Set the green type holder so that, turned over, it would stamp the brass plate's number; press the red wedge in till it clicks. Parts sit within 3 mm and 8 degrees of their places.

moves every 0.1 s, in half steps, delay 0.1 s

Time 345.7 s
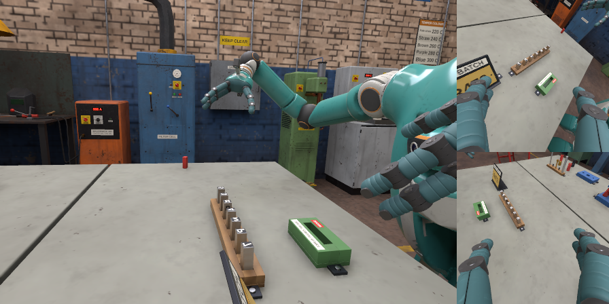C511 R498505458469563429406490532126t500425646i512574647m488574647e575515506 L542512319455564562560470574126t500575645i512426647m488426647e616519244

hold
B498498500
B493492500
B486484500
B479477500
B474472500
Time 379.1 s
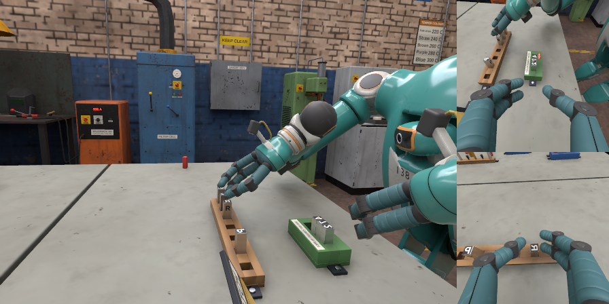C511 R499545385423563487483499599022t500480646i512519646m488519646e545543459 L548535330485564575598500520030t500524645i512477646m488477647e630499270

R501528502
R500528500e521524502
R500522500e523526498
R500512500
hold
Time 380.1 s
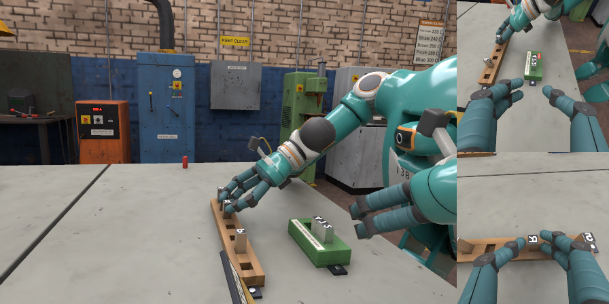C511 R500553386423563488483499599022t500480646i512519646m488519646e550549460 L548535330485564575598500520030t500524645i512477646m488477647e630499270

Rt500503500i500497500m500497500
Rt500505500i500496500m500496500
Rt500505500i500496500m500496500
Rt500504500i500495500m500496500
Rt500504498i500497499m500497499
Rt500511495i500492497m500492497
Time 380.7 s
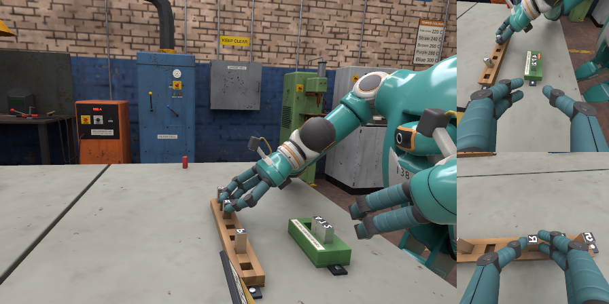C511 R500553386423563488483499599014t500484646i512515647m488515647e550549460 L548535330485564575598500520030t500524645i512477646m488477647e630499270

R500498500t500517492i500488495m500487495
R500488500i500488495m500487495
R500472500t500516492i500487494
R504450499500496500500t500517492i500486494m500486494
R510432497500488500500e478474494
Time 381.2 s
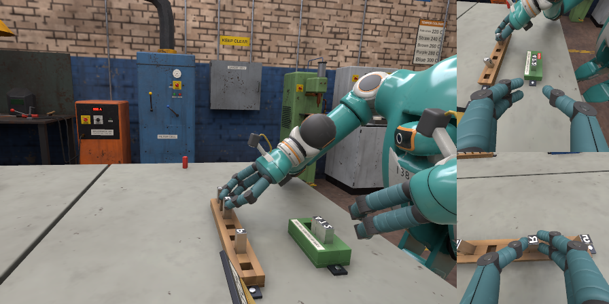C511 R500550386423563488483499599011t500486645i512514646m488514646e549548459 L548535330485564575598500520030t500524645i512477646m488477647e630499270

R518444497500478500500e481478508
R525466497500470500500e492490526
R529488496500466500500e499500536
R528494494500464500500
R528500494500464500500
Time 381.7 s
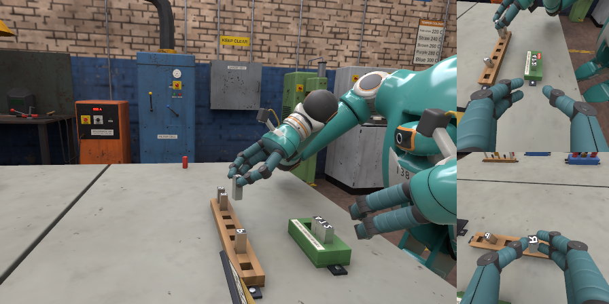C511 R505538384428563471462499593011t500486645i512514646m488514646e546544463 L548536330485564575598500520030t500524645i512477646m488477647e630499270

R528498494500464500500
R529500496501464502500
R529500496500466500500
R528500494500466500500e503492538
R527500493500464500500
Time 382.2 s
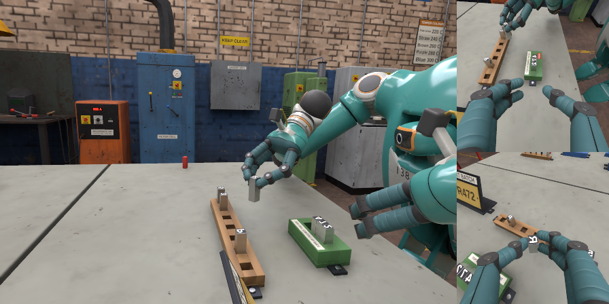C511 R514538383441563449433498575011t500486645i512514646m488514646e548545473 L548535330485564575598500520030t500524645i512477646m488477647e630499270

R525498494500464500500
R528500494500464500500
R528500494500464500500
R528500494502464499500
R525500494502466499500
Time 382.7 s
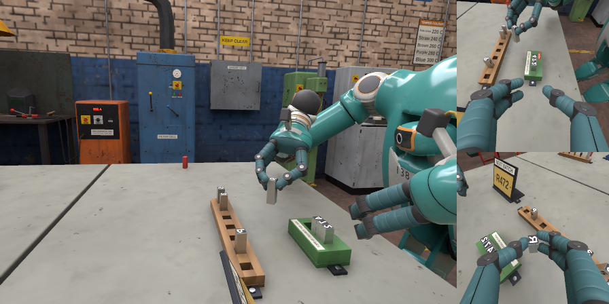C511 R522538380462563432412498548011t500486645i512514646m488514646e548542483 L548536330485564575598500520030t500524645i512477646m488477647e630499270

R525500494500466500500
R527500493500464500500
R527500493500464500500
R527498493500464500500
R527500493500466500500
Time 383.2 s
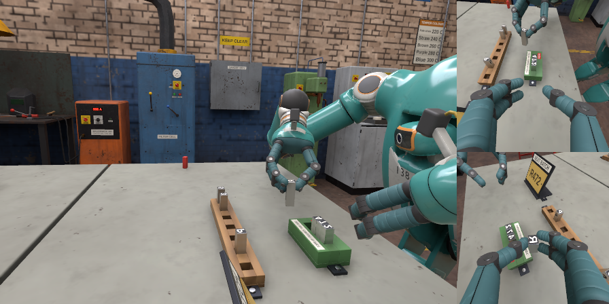C511 R530538378489564424401498513011t500486645i512514646m488514646e547538487 L548535330485564575598500520030t500524645i512477646m488477647e630499270

R526508488501466502500
R524516485500468500500
R517522485502478499500
R511526487502490499500
R504520492
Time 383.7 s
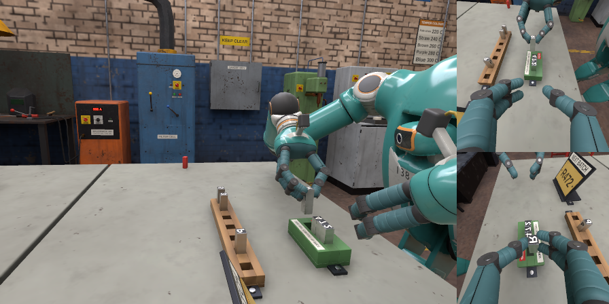C511 R537542375509564424401498486011t500486645i512514646m488514646e546539484 L548536330485564575598500520030t500524645i512477646m488477647e630499270

R500510497
R500504500
hold
hold
hold
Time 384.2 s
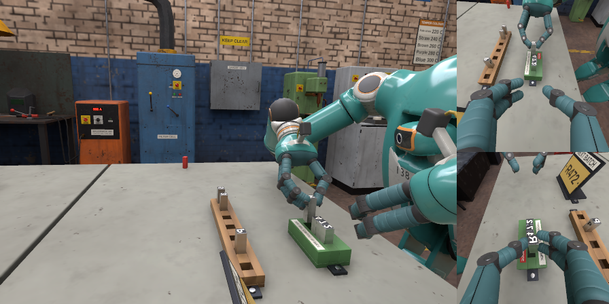C511 R537545374510564424401498486011t500486645i512514646m488514646e546539484 L548535330485564575598500520030t500524645i512477646m488477647e630499270

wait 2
R503502498
R505504496
R506506495500502503500
R506506495
R505508496
R502508499
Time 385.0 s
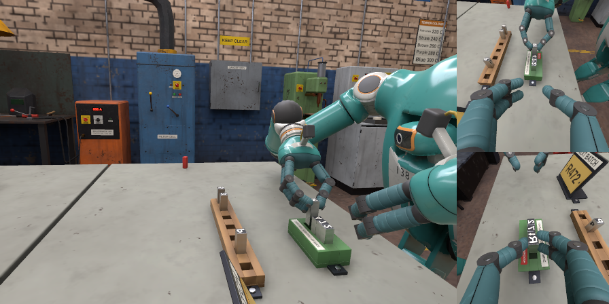C511 R538546373508564424401497487011t500486645i512514646m488514646e547541484 L548536330485564575598500520030t500524645i512477646m488477647e630499270

R500510500
R500510500
R502510499
R500510497
R500510497
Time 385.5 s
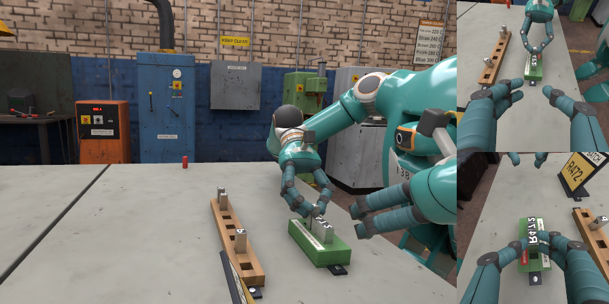C511 R539549373508564424401497486011t500486645i512514646m488514646e548542484 L548535330485564575598500520030t500524645i512477646m488477647e630499270

R500510497
R500510497
R500510497t500516493m500485494
R502508499
R500504500
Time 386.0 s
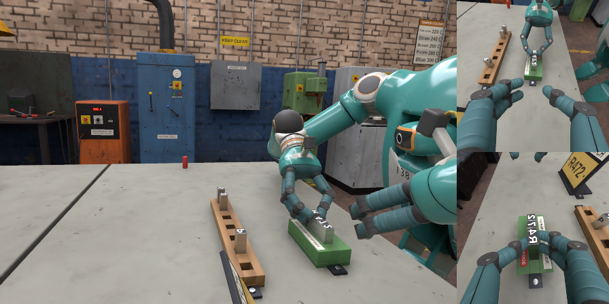C511 R539552372508564424401497487011t500486645i512514646m488514646e549543484 L548535330485564575598500520030t500524645i512477646m488477647e630499270

R499502498
hold
R502500499
hold
Rt500509497i500492498m500492497
Rt500501500i500499500m500499500
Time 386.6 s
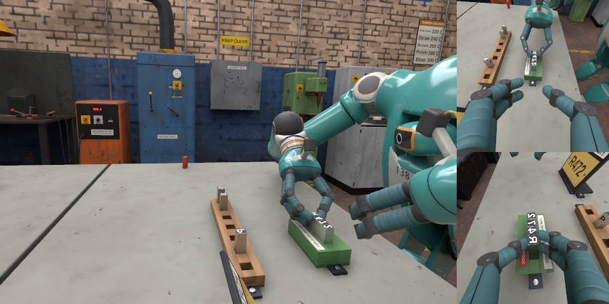C511 R539552372508564424401497487011t500486645i512514646m488514646e549544484 L548535330485564575598500520030t500524645i512477646m488477647e630499270

R500502500t500499500i500501500m500501500
Rt500498500i500503500m500503500
R500494497t500497499i500504499m500503499
R500480497t500492500i500507500m500507500
R494464509500502500500t500486500i500512500m500513500
R483448527500504500500i500511501
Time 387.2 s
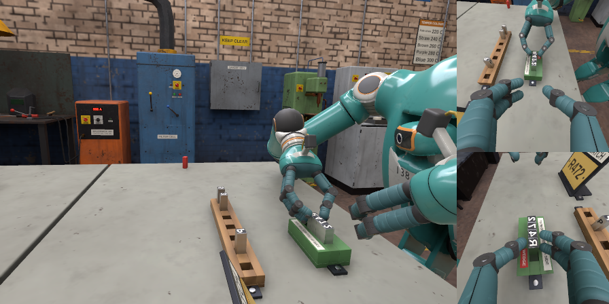C511 R539549372508564424401496487024t500480645i512520646m488520646e549543483 L548536330485564575598500520030t500524645i512477646m488477647e630499270

R469450549500508500500
R457472573497510500500
R447494587497512500500
R444502593497512500500i500501500
R442502591497512500500
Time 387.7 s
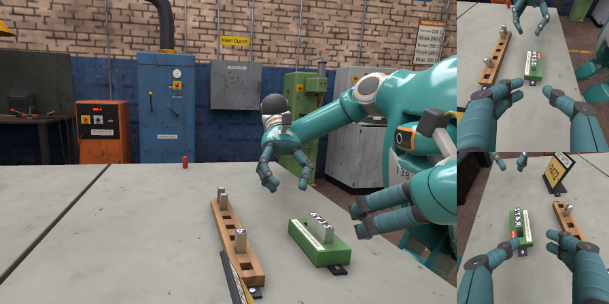C511 R528541389501563422400496496043t500470645i512529647m488529646e550537496 L548536330485564575598500520030t500524645i512477646m488477647e630500270

R444502590496514501500
R444502590496514501500
R445502591497512500500
R442502591497512500500
R444504590497514500500
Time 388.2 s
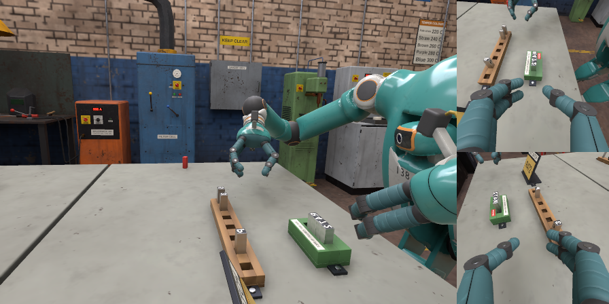C511 R512541415492560421400497508043t500470645i512530647m488529646e561532514 L548535330485564575598500520030t500524645i512477646m488477647e630499270

R444504590498514501500
R444502590498512501500
R444502590497512500500
R444502593497514500500
R444502590497514502500
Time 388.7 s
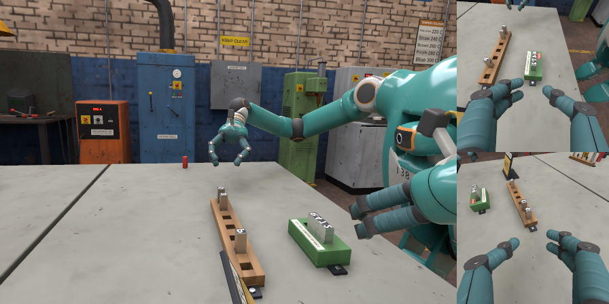C511 R495542443481558420402497521043t500470645i512530647m488529646e570530522 L548536330485564575598500520030t500524645i512477646m488477647e630499270

R444502590498514501500
R442502591497514500500
R444502590497512500500
R444502590498512501500
R444500590498514501500
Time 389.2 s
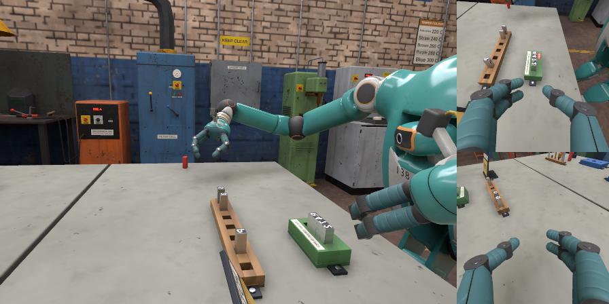C511 R479542468471555421406498533043t500470645i512530647m488529646e568527523 L548536330485564575598500520030t500524645i512477646m488477647e630499270

R445502591497514500500
R445502591497514500500
R444504590498514501500
R444506587498514501500
R456512569498510501500
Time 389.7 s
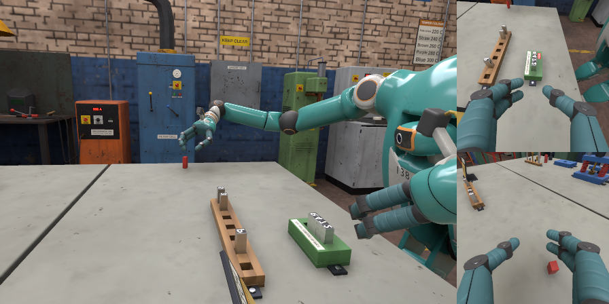C511 R465543490463552424410498543043t500470645i512530647m488529646e561523520 L548535330485564575598500520030t500524645i512477646m488477647e630499270

R474520539500506500500
R490520517
R496512505
hold
hold
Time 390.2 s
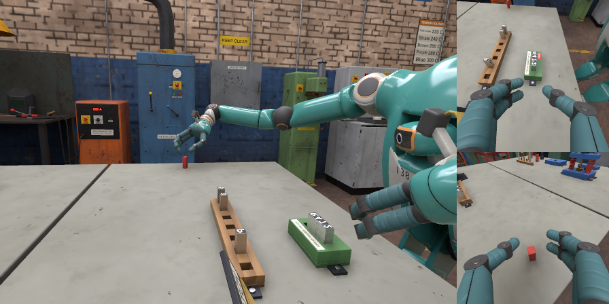C511 R460546498460552424411499546043t500470645i512530647m488529646e553518515 L548535330485564575598500520030t500524645i512477646m488477647e630499270

hold
hold
R503500500500510500500
R503500500500522500500
R503500498500528500500
R505500496498532501500
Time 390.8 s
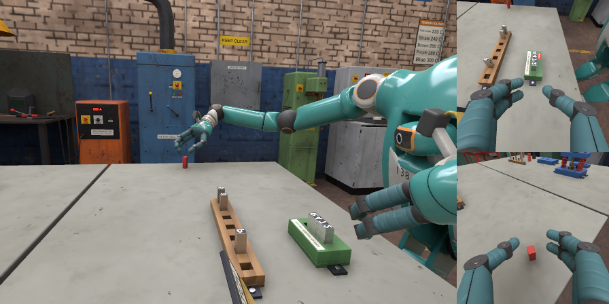C511 R460546498450552431418499558043t500470645i512530647m488529646e562523520 L548535330485564575598500520030t500524645i512477646m488477647e630499270

R506500495498536501500e565518539
R505500496498536501500
R505498496500536500500
R504500495499536498500
R504500495498536501500
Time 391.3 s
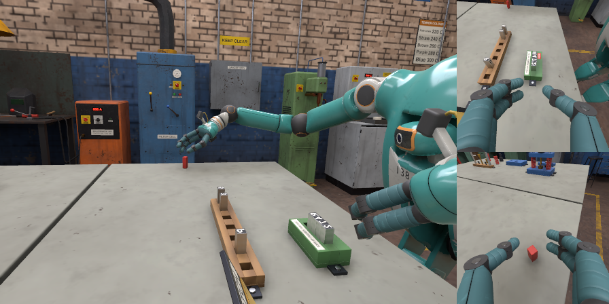C511 R461546497431552450440498580043t500470645i512530647m488529646e574525528 L548535330485564575598500520030t500524645i512477646m488477647e630499270

R504502495498536501500
R504502495497536500500
R503500493497534500500
R503500493500534500500
R502502496500536500500
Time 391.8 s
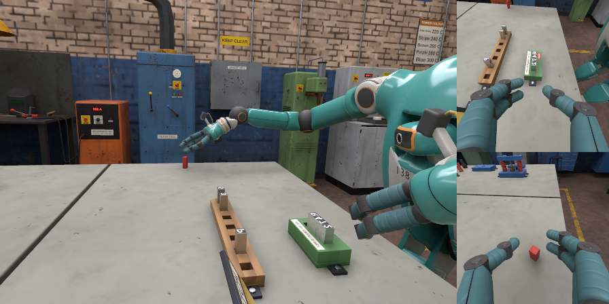C511 R462547496417552477473499596043t500470645i512530647m488529646e581523532 L548535330485564575598500520030t500524645i512477646m488477647e630499270

R500500497500538500500
R500498497500538500500
R499498496498536501500e482540468
R499500496500536500500
R500500497500536500500
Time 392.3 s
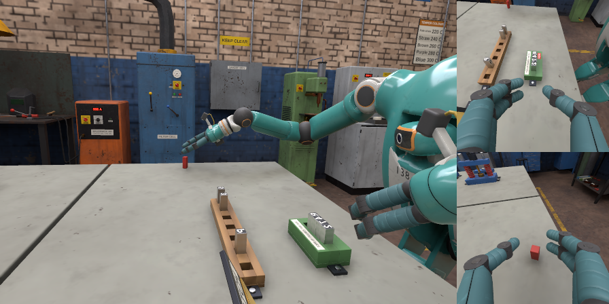C511 R462547496414551506507499600043t500470645i512530647m488529646e577535524 L548535330485564575598500520030t500524645i512477646m488477647e630499270

R500500497500536500500
R500500497500532500500
R499500496500524500500
R500500497500512500500
hold
